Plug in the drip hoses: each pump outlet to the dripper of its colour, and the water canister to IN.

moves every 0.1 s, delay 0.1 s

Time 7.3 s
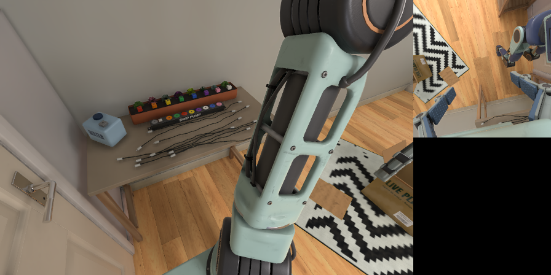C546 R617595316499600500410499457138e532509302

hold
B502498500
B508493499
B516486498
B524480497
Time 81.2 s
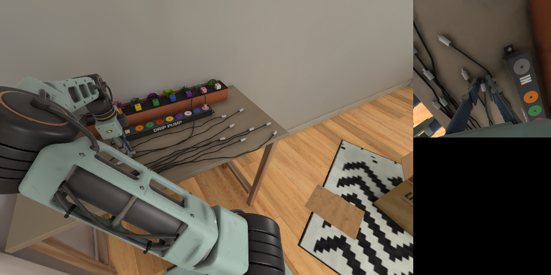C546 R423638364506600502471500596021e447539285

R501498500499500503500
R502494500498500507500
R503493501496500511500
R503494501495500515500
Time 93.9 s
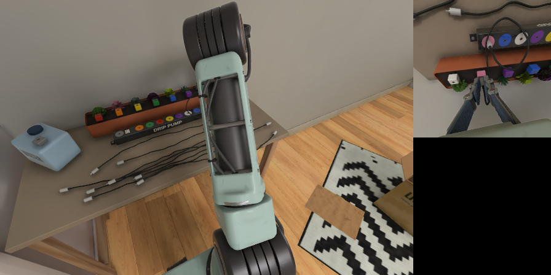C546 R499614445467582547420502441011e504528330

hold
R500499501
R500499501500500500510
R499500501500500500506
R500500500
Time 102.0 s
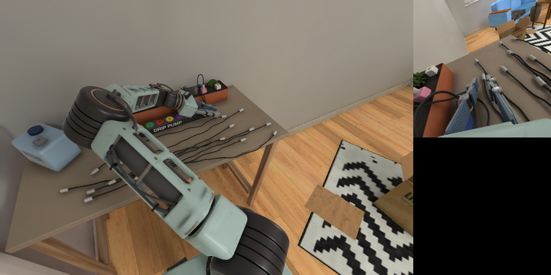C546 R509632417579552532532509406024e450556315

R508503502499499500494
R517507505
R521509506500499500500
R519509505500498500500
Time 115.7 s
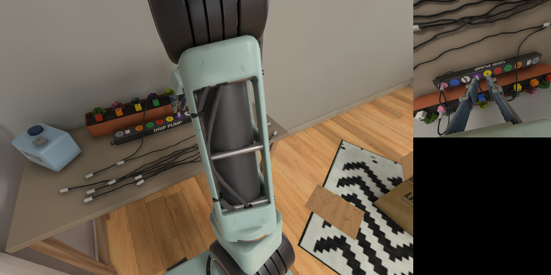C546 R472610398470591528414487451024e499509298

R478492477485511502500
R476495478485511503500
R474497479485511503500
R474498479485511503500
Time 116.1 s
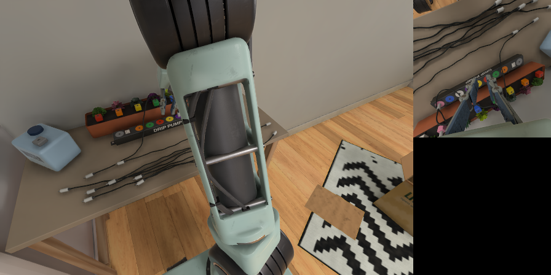C546 R463606387471595512408475471024e496509297

R474499479485511503500
R474500480485511503500
R473501481485511503500
R474502480485510502500e486508506
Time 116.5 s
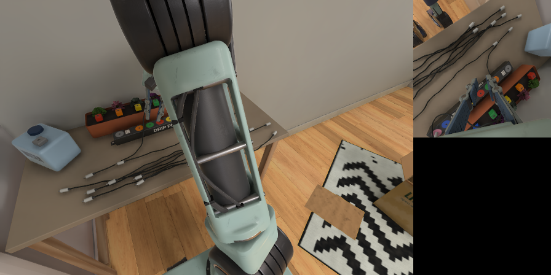C546 R449606377467594494406467497024e490512300

R473502480485511503500
R473503481486511503500
R474504481485511503500
R474506481485511503500
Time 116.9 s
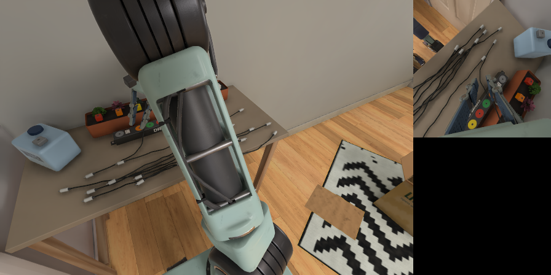C546 R439606370462591481408465518024e486515302

R473506481485511503500
R474507481486511503500
R474508481486511503500
R474509481485511503500
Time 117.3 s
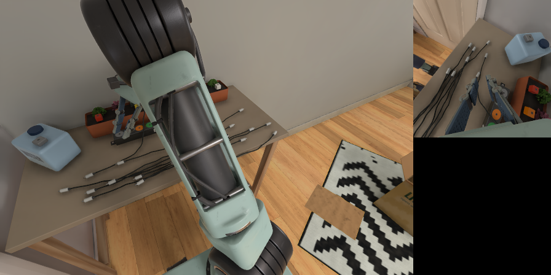C546 R426609360453582467415469543024e481518305

R474510481485511502500
R475512481485511502500
R475513481486511503500e489509504
R475515483486511503500
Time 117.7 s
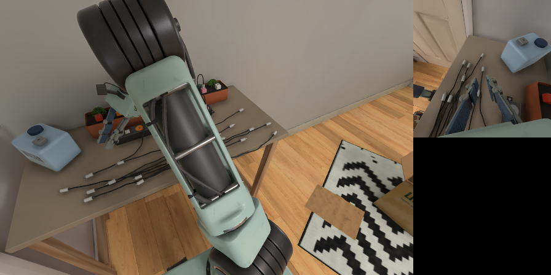C546 R416613353446573459424478561024e479521308

R476517483486511503500
R478521484485512503508
R480523485485512503500
R484524488488510502500
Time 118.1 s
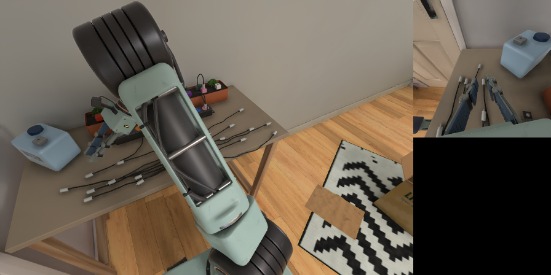C546 R404622345434559454438492578027e473527312

R488524491492506501500
R493518495495504501500
R497508498
hold
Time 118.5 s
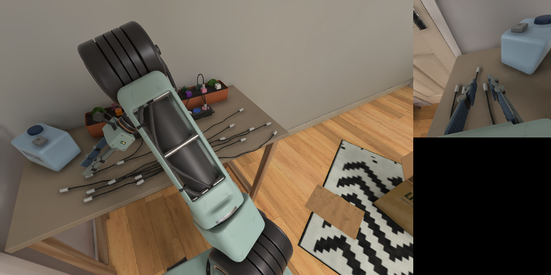C546 R400631341429553454446500584032e470531315

hold
hold
hold
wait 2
R500507501500500500492
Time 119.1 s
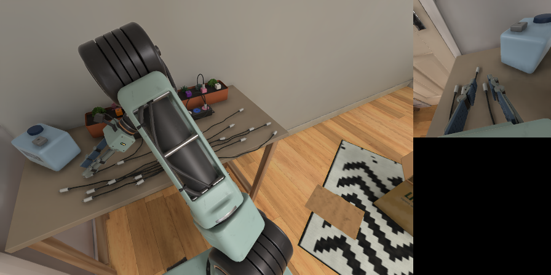C546 R399631341429553454446500584032e470531315

R500513502
R499515502
R500513501
R500510500
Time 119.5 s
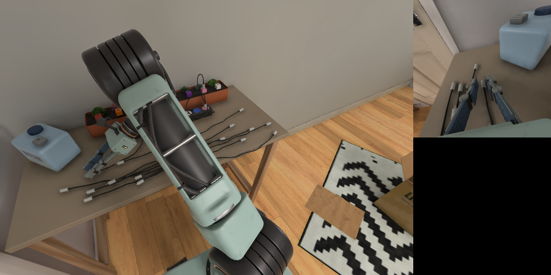C546 R399637342429553454446500584024e469535318

R500506500500501500500e495503499
hold
hold
hold
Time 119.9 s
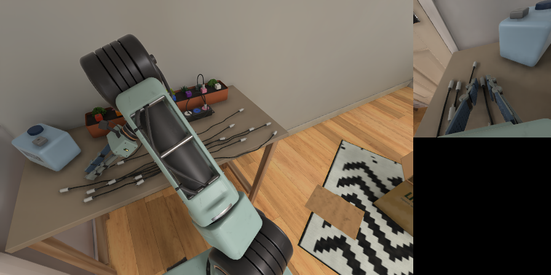C546 R399639342428553454447500585024e467536317

R500500500500500500476
hold
hold
hold
hold
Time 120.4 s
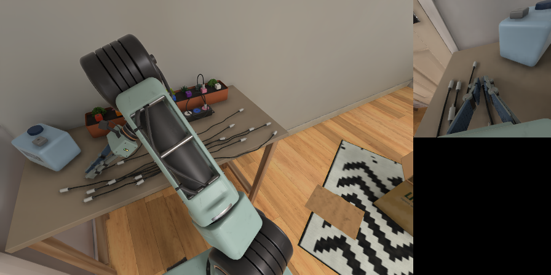C546 R399639342428553454447500584011e467536317

hold
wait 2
R501489501503498500500
R504476503506495500500
R510469507510492499500
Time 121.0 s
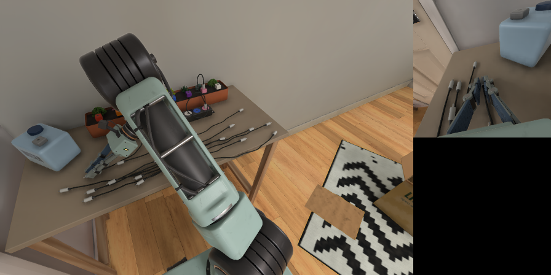C546 R400637342429553455446499584011e468534316

R516468511512489499500
R521470515514488499500
R525474518514488500500
R528479519514488500500
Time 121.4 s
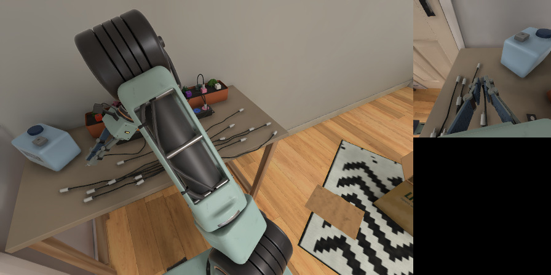C546 R406623347436562455434485573011e474526311

R529483520514488499500
R530485521514488499500
R530488522514488499500e507495498
R531490522514488499500e506495498
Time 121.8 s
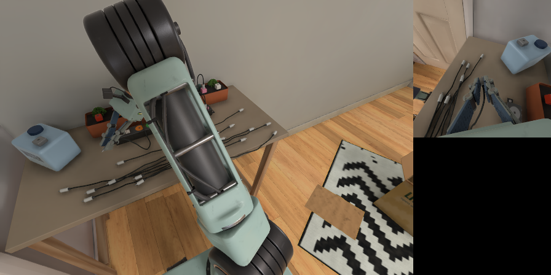C546 R419615355444572459422471555011e479522310

R531491522515488499500
R532492522515488500500
R531493522514488500500
R531495523514488499500
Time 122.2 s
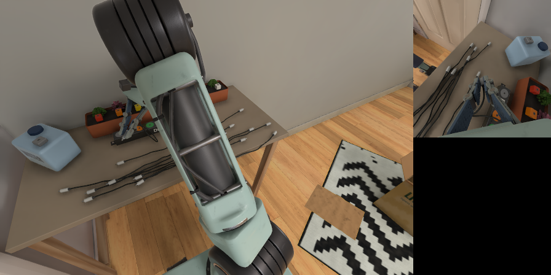C546 R433611365452581466413462532011e483519309

R531496523514488499500
R531496522515488499500
R531496523515488499500
R532497523515488499500
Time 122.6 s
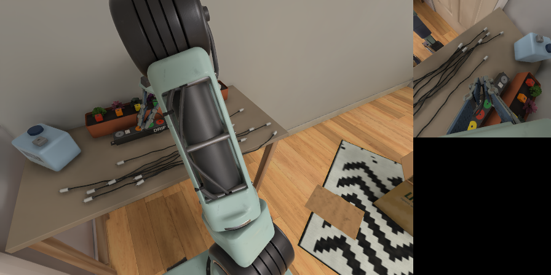C546 R447609375458587476410458507011e488517309

R531498523514489499500e508497499
R531498523514489499500e507498499
R531499524515488499500
R531499525515488499500
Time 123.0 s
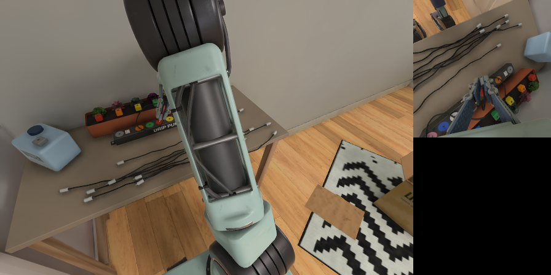C546 R461607385462592489410460481011e492516309

R530499525515488499500
R529500525514488499500
R529500526514488500500
R528500528515488500500
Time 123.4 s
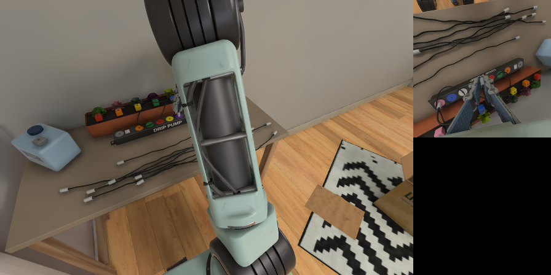C546 R474607396463593502416468457011e497515310

R526500529515488499500
R522500531515489499500
R519501534515488500500
R512501535515488500500
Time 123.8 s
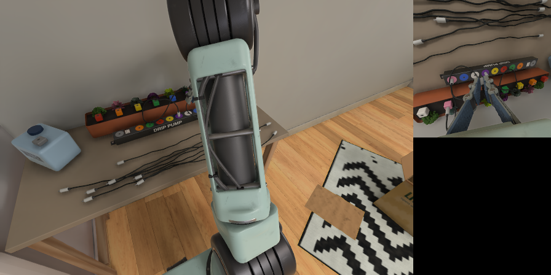C546 R486607409462591516426480436011e502516314

R504501537515489499500e503510517
R494502539513490499500e498514520
R485502539510493500500
R481501535506496500500
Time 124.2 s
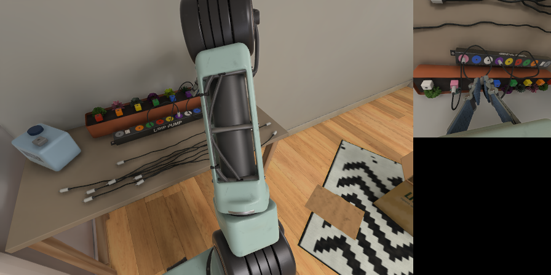C546 R487608428458586528440497420011e504524325

R482500527
R489500515
hold
R500499500
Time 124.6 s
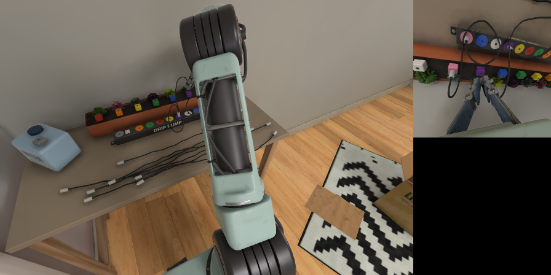C546 R481609437458586530441500419011e502529330

hold
hold
hold
R500505499501500500500
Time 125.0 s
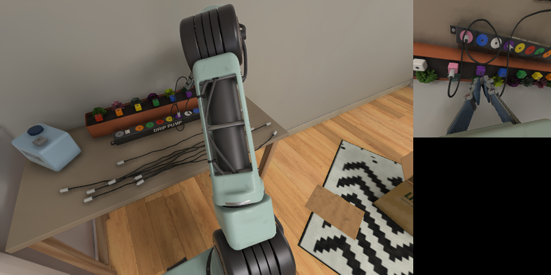C546 R481609437458585531441500419011e502528330

R501509499502500500500
R501507499
R501504500
R500503500
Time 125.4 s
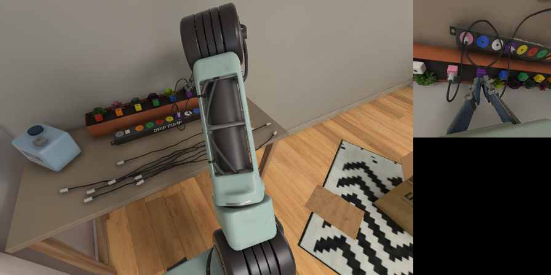C546 R481611437457585532441501419011e502528330

R500504500
R500504500
hold
hold
R500505500499504500500
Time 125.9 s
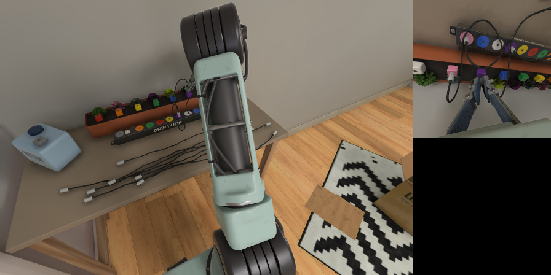C546 R481612437457584533441501419011e503528330

R499505499499508500500
R499507499499511499500
R498508498499513499500
R498511498499515499500
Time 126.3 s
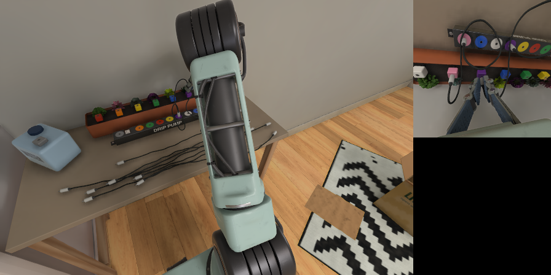C546 R481612437461584537433502426011e500526328

R497510498498516500500
R497511498498518500500
R497511498498518500500
R497512498497518500500e475504492
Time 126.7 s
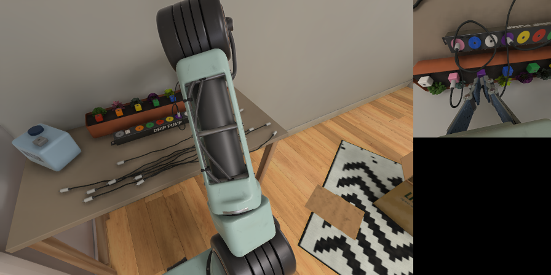C546 R480613437471584546417502444011e495523322

R497512498497516500500e476506495
R498512499497503499500
R500511500498490499500
R500510500498490500500
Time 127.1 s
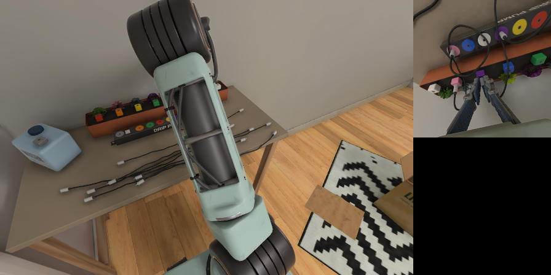C546 R480614436480584550408502460011e488523319

hold
hold
R500510499500496501500
R501510499502492502500
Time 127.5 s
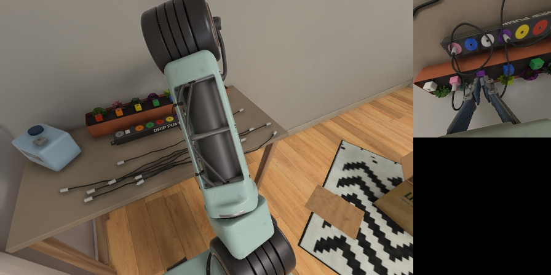C546 R480614436476584548412502453011e491523321

R502510499502490502500
R501510499502492502500
R500509499501502501500
R498509498499513500500
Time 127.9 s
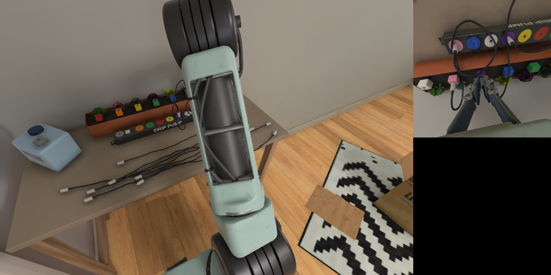C546 R481614436466579550418501442011e499521322

R497509498498518499500
R497508499498518500500
R498508499498511500500
hold
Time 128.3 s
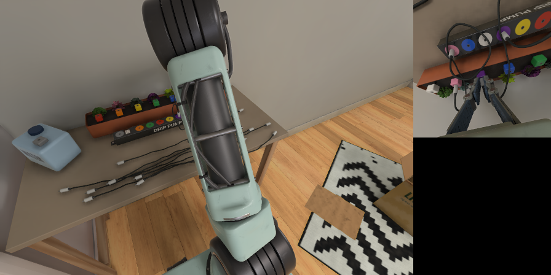C546 R480615436478579557407501463011e492520317

hold
R499503500
R499499501499500500500
R499499501500500500500
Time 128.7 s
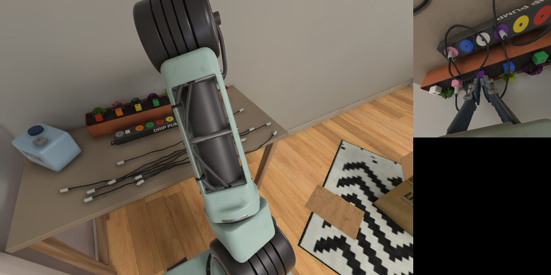C546 R480615435480579557406501466011e491520316

hold
hold
R499499501501500500513
hold
hold
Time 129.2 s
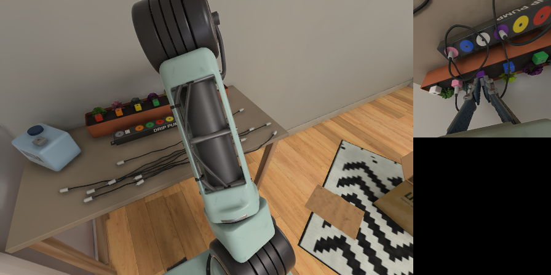C546 R480615435480580557406501466011e491520316

hold
hold
hold
R502494495
R504484488499500500500
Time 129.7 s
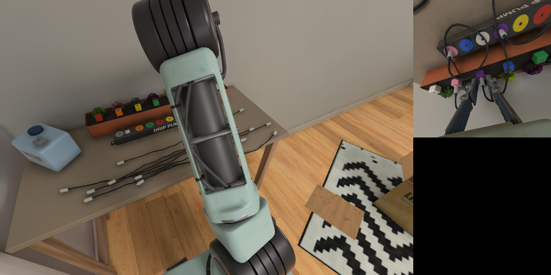C546 R480614436480579558406501466024e491520316

R504476482495503502500
R503474479490507504500
R500476476486509505500
R497479473484510506500
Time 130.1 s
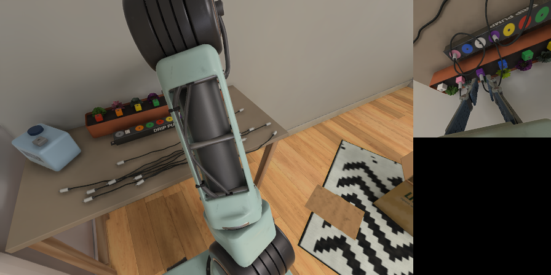C546 R481605428480583553404496471024e491516309

R492484471484510506500
R487489471484510506500e493500494
R483493471484509506500e492502496
R480497471484509506500
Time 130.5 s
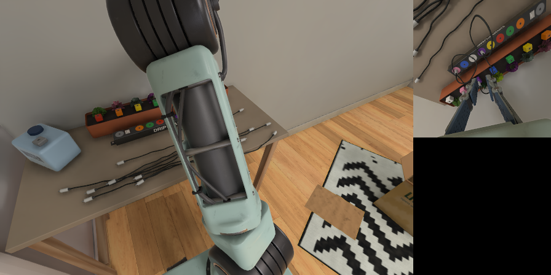C546 R478597416479591536402482488024e489515305

R480500472484510506500
R479502473485510506500
R478504473485509506500
R477504473484509506500
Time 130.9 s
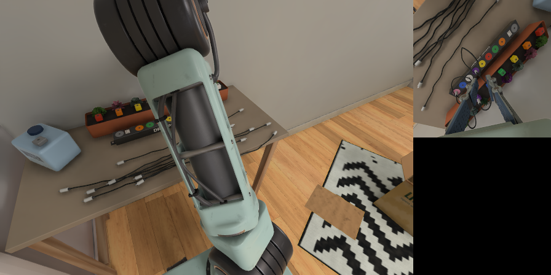C546 R469597404474595518404473508024e487515304

R477506474484510506500
R477507475485510506500
R477508474484509507500
R478509475485509507500
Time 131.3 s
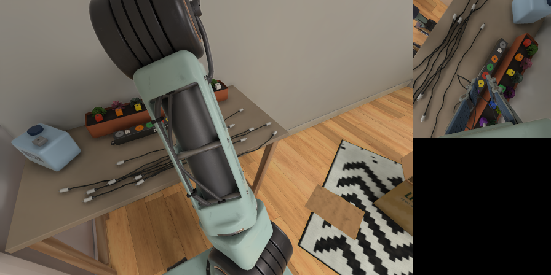C546 R459599392467594500410469529024e485516305

R478510476485509506500e493505504
R477510475485510506500e492506504
R478512476485510506500
R478513476484509506500
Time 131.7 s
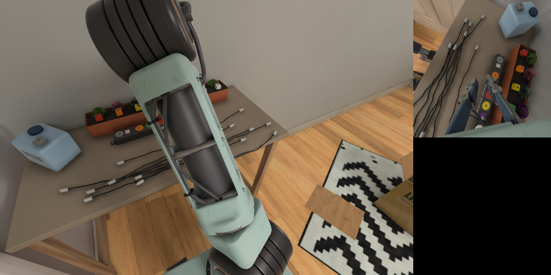C546 R449603381457589485418469549024e483518306

R478514477484509506500
R477515477485510507500
R478516477486510506500
R479518478485509506500
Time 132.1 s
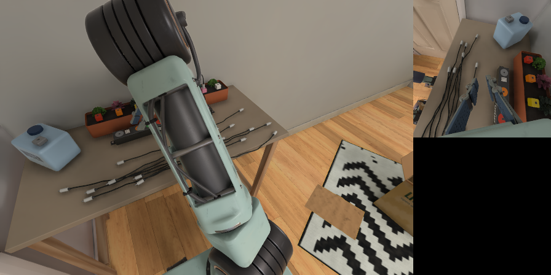C546 R439609371446579472430476567024e481520308

R479520479485509506500
R480522480485510506500
R480525480485510506508e489513511
R482528483485510506500
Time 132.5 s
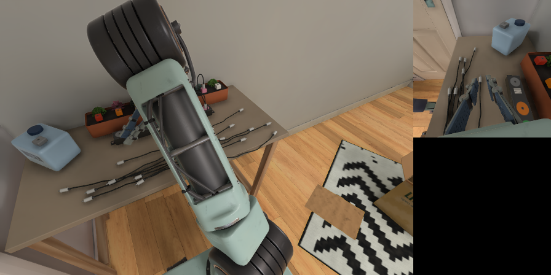C546 R430617361435567464442487581024e478523312

R485527487487508505500
R489525490491506504500
R493518494495503503500
R497509498498501501500
